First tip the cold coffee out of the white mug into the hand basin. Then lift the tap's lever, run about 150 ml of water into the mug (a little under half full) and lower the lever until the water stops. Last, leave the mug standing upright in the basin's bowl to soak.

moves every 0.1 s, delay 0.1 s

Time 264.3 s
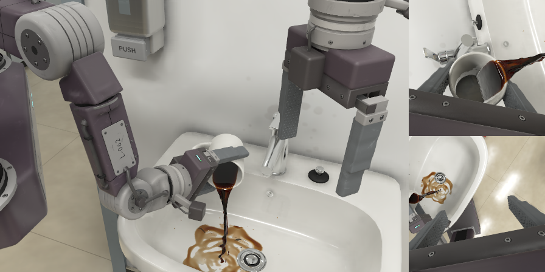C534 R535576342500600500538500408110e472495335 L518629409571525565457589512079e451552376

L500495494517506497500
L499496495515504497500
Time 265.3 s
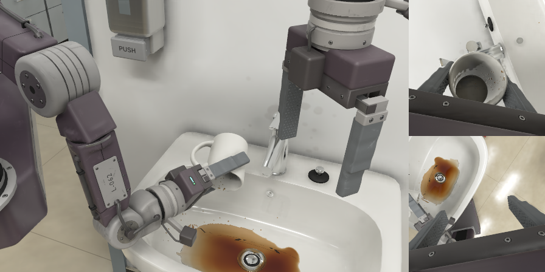C534 R535576342500600500538500408110e472495335 L518628406576507565462585536079e449563375

L497501504492494501500
L497501506488490501500
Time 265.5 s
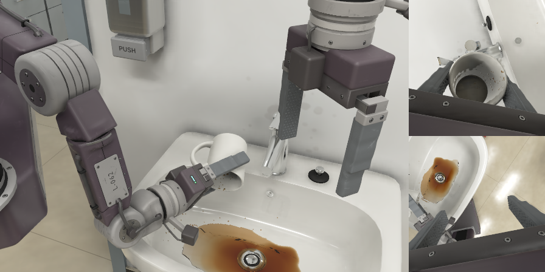C534 R535576342500600500538500408110e472495335 L518628407574510566461586531079e449562375

L498502506486488501500
L498503505485488501500
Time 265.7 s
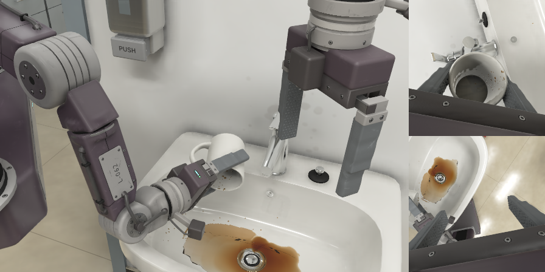C534 R535576342500600500538500408110e472495335 L517629408568518571458589519079e450559375

L498504505485489500500
L498504504485489499500
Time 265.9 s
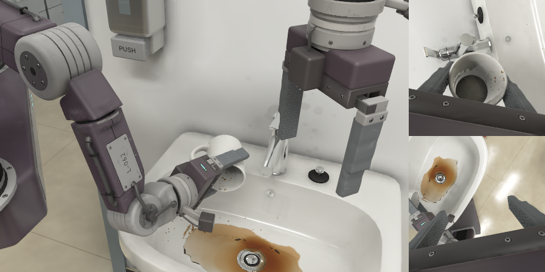C534 R535576342500600500538500408110e472495335 L517630409562527574456590505079e450556375

L498504503486488498500
L499504502486489498500
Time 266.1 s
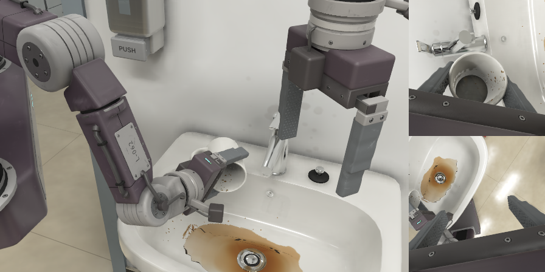C534 R535576342500600500538500408110e472495335 L517631410555535576457590490079e451554377

L500504501485489497500
L500505500485489497500
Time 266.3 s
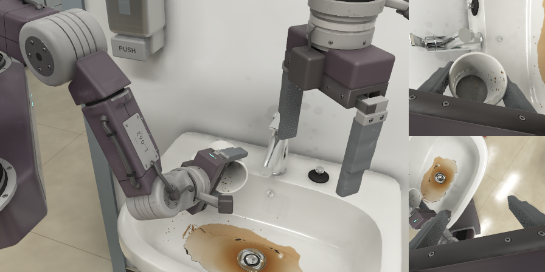C534 R535576342500600500538500408110e472495335 L517633410550542576459588477079e452552378

L500505499485490496500
L501505498485490495500
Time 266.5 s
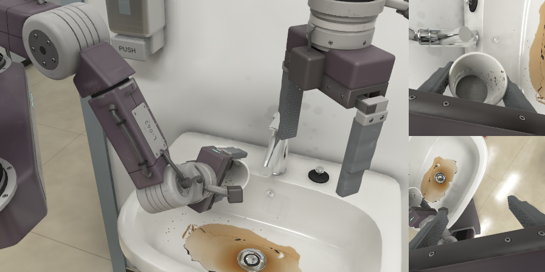C534 R535576342500600500538500408110e472495335 L518634410544550574464586463079e453550379

L501506497485490495500
L501505497486490494500
